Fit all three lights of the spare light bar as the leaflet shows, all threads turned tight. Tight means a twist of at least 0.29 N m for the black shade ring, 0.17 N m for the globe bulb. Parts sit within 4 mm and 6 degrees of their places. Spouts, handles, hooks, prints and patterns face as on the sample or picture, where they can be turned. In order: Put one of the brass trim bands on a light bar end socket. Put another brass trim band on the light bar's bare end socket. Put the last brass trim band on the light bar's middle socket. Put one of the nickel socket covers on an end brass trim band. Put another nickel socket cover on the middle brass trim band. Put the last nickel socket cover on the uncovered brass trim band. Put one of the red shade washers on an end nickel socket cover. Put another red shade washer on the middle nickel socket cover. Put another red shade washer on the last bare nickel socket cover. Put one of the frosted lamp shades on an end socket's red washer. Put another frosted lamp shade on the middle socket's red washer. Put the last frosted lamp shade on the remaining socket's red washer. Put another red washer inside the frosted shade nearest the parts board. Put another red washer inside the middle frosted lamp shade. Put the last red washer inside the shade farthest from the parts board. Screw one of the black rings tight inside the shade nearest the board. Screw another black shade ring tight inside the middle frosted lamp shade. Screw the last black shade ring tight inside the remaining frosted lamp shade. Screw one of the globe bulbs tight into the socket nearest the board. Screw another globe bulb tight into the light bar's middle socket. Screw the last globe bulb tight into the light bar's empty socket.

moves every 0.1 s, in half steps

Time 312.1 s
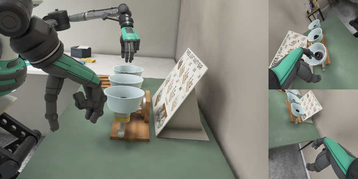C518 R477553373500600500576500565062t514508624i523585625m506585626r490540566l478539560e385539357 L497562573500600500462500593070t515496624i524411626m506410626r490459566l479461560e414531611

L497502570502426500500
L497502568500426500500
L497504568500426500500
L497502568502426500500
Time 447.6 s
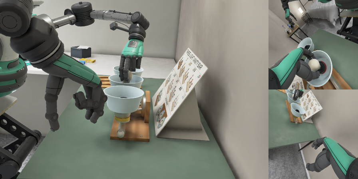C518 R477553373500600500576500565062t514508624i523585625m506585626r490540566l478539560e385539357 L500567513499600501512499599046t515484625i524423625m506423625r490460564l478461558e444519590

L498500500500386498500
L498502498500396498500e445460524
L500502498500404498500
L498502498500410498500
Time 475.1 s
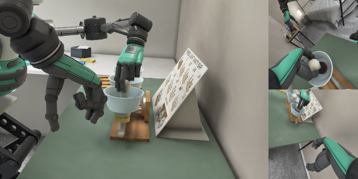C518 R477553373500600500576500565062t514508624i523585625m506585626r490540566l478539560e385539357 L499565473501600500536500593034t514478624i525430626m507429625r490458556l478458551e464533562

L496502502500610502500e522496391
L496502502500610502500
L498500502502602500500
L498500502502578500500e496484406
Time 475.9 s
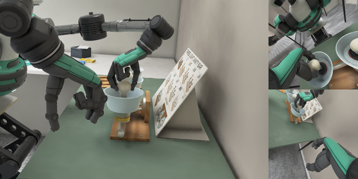C518 R477553373500600500576500565062t514508624i523585625m506585626r490540566l478539560e385539357 L498565473500600500600500507034t515480624i524432625m506432625r490457556l478458551e465525527

L500500504500524500500
hold
L500500504500502500500e496490494
hold
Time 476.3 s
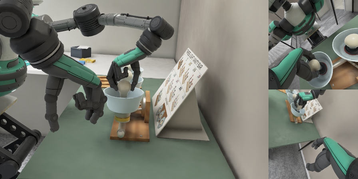C518 R477553373500600500576500565062t514508624i523585625m506585626r490540566l478539560e385539357 L499565473500600500600500496034t516480624i524432625m506432625r490457556l478458551e463520522

hold
L500500502500496500500t502485497i499508498m500505498
L500500502500494500500t500494499i500503499m500502499
L498500502500494500500t500501500i500499500m500499500e506506508
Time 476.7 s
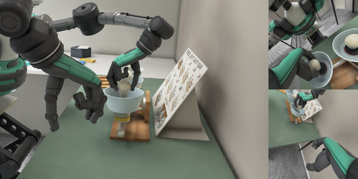C518 R477553373500600500576500565062t514508624i523585625m506585626r490540566l478539560e385539357 L499565473500600500600500498035t515480624i524431625m506431625r490457556l478458551e462520522

L498500502500494500500i500499500e504506512
L500502502500488500500t501502500i500498500m500499500e505508518
L500500502500476500500t501502500i500498500m500498500
L498502502500444500500t500505500i500494500m500494500r500500501l500500501e515508565
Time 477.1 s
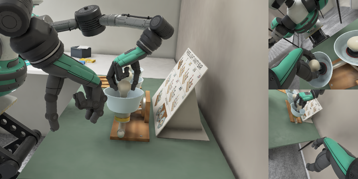C518 R477553373500600500576500565062t514508624i523585625m506585626r490540566l478539560e385539357 L499565473500600500600500507040t515483624i524429625m506428625r490457556l478458551e464521526

L498502500500412500500t500503500i500494500m500493500r500502503l500501503
L500502502500394500500t499500500m501495500e509516626
L500500502498390500500t500498500r500502506l501502505
L498500500498390500500r500501505l500500504
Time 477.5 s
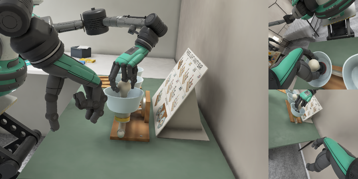C518 R477553373500600500576500565062t514508624i523585625m506585626r490540566l478539560e385539357 L499565473500600501579499561048t515485624i524423626m506422625r490459559l478460554e465524549

L498500498498392500500r500500504l500500503
L498500498498392500500r500500502l500500502e462456590
L498502500500392500500r500500502
L498502500500392500500e448420546
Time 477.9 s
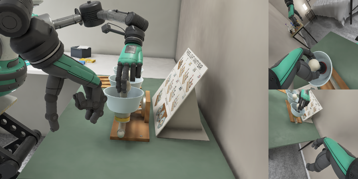C518 R477553373500600500576500565062t514508624i523585625m506585626r490540566l478539560e385539357 L499565473500600501504499600047t515484624i524423626m506422625r490460565l478460558e458516567

L498502500498396500500l501500501
L498500500498400498500r500500501e439386480
L498500498500404500500
L498500498502404500500l500501501e424374409
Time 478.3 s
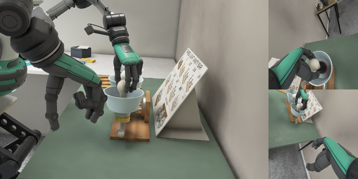C518 R477553373500600500576500565062t514508624i523585625m506585626r490540566l478539560e385539357 L499565473499600500437500578047t515484624i524423626m506422625r490460566l479460559e447495565

L500504500502402500500
L502502502502400500500e450438404
L500504502502396500500e495488434
L502502502502392498500e532520451
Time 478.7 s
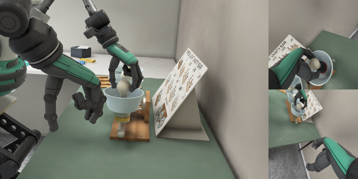C518 R477554373500600500576500565062t514508624i523585625m506585626r490540566l478539560e385539357 L498565473499600500402499519047t515484624i524423626m506422625r490460566l479461560e438481546

L502502500502390498500e552540450
L500502498502390500500e564558447
L498504498502390502500e564570443
L498504498502392502500e554570438
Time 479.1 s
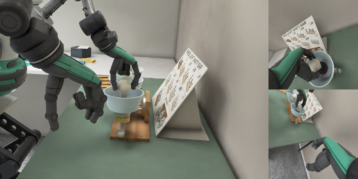C518 R477553373500600500576500565062t514508624i523585625m506585626r490540566l478539560e385539357 L499565473501600499417500444047t515484624i524423626m506422625r490460566l479461560e449492536

L498504498502392502500e552582442
L498502498500392502500e552596450
L498506502500390502500
L498508504502390504500e495532430
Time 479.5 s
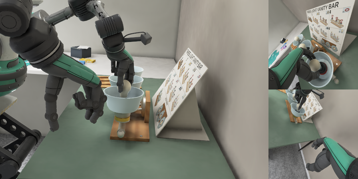C518 R477553373500600500576500565062t514508624i523585625m506585626r490540566l478539560e385539357 L499565473501600499479499402047t515484624i524423626m506422625r490460566l479461560e459509524

L496506504502390504500e468494411
L498498498502412500500e463490425
L500496498500454498500
L498502500498486500500
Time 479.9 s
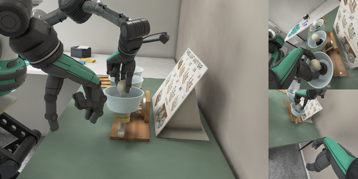C518 R477553373500600500576500565062t514508624i523585625m506585626r490540566l478539560e385539357 L499565473500600501537501407047t515484624i524423626m506422625r490460566l479461560e453508511

hold
hold
L498502498500504500500t500495500i500505500m500505500
L498502496500506500500
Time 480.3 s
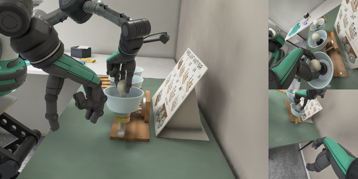C518 R477553373500600500576500565062t514508624i523585625m506585626r490540566l478539560e385539357 L499565473500600500538500408045t515483624i524424626m506423625r490460566l479461560e454508511

L498502496500506500500t500495500i500506500m500505500
L498502498500506502500t500501500i500506500m500505500
L500502500500506500500i500501500m500505500
L500502500500508500500m500505500
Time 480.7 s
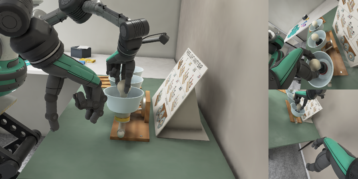C518 R477553373500600500576500565062t514508624i523585625m506585626r490540566l478539560e385539357 L498565473500600500534500406038t516482625i524429626m506429625r490460566l479461560e453508511

L500502500500516500500t500496499i499504499m500501499e505498514
L500502500500528500500t500489498i499507498m500504498r500500498l500499498e509498526
L500504500500556500500t501483497i499510498m500507497r500500497l501500497e516496543
L500502500500586500500t500488498i499508498m500505498l501500497e525500565
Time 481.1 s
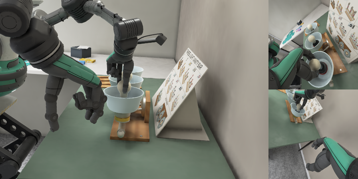C518 R477553373500600500576500565062t514508624i523585625m506585626r490540566l478539560e385539357 L498566473500600500513500401034t515479624i524429625m506431625r490460564l479461558e455508516

L500502500498604500500i499508499r500500497l501499497e531510585
L500500498498608500500t500487497i499510498m500506498r500500497l501500497
L500500498498608500500t501485497m500507498r500500497l500500498e499472580
L498500498500606498500i499511498r500500497l500500498
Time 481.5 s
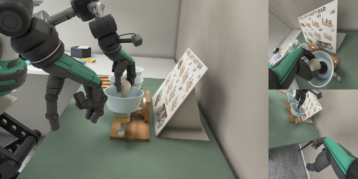C518 R477553373500600500576500565062t514508624i523585625m506585626r490540566l478539560e385539357 L499566473499600500441499419034t515478624i524429625m506430625r491460561l479461555e459507533

L498500498500606500500m499508498l500500498
L498502496498608500500r500499497l500499498
L498502496498608500500
L496502496498608500500
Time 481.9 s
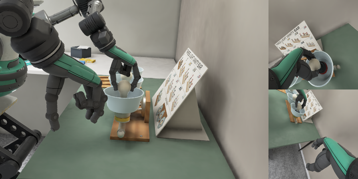C518 R477553373500600500576500565062t514508624i523585625m506585626r490540566l478539560e385539357 L499566473500600500402500482034t515478624i524429626m505430625r491459557l479460552e459507552

L496502496498608502500r499499499l500499499e490530594
L494502496498608502500
L494502496498608502500
L494502496498608502500t503486497r500499499
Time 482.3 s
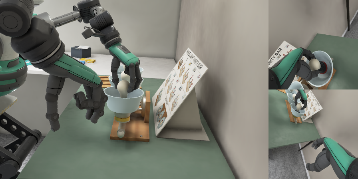C518 R477553373500600500576500565062t514508624i523585625m506585626r490540566l478539560e385539357 L499566473500600501417500555034t514478624i524429626m505429625r490458557l478459551e457515569

L494500496496606502500e503554532
L494500496496604502500
L494500496498604502500
L494500496498606502500
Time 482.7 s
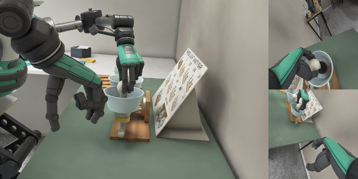C518 R477553373500600500576500565062t514508624i523585625m506585626r490540566l478539560e385539357 L499566473501600501476499597034t514478624i524429626m505430625r490458556l478459551e460527572

L492502496498608502500t504485497r500499500l500499500e532540439
L492502498500610502500e531526421
L492500498500610504500e528514403
L492502498500608504500e524500391
